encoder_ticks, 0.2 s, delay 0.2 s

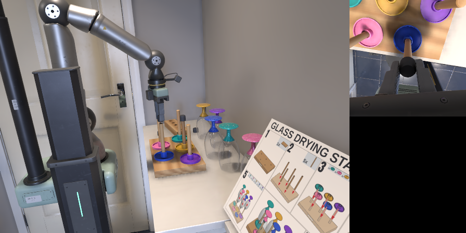R joints 62 -8 -26 133 -4 54 -9, 41 -305 207, 0 0 -100, -97 -23 0, 24. Torso joints 481. Base. Camera -923 -211 489, 95 -15 -28, -18 -98 -8
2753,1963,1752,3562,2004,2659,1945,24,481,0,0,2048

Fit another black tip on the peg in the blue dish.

2752,1988,1743,3584,2016,2612,1930,0,481,0,0,2048
